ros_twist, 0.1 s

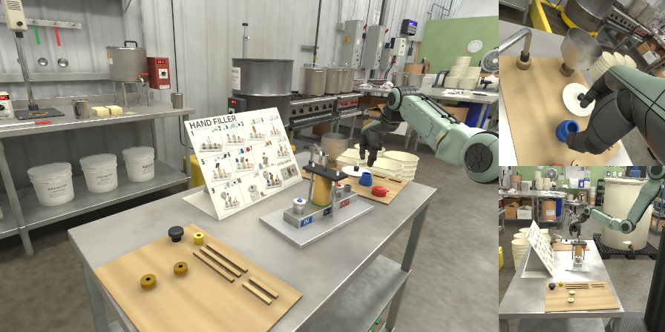R 587 -334 110, 1 2 -100, 75 -66 -1, 33, tips 19 20 149, 20 92 150, 7 52 90, -14 48 80. Base. Camera 121 613 437, 71 -60 -36, -64 -77 3

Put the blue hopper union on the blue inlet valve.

twist: {linear: {x: -0.010, y: -0.016, z: -0.096}, angular: {x: -0.03, y: 0.08, z: 0.06}}
gripper: {position: 0.033}
thumb: {thumb_x: 0.000, thumb_y: 0.000, thumb_z: 0.000}
index: {index_x: 0.000, index_y: 0.000, index_z: 0.000}
middle: {middle_x: 0.000, middle_y: 0.000, middle_z: 0.000}
ring: {ring_x: 0.000, ring_y: 0.000, ring_z: 0.000}
cmd_vel: {linear: {x: 0.000, y: 0.000}, angular: {z: 0.00}}
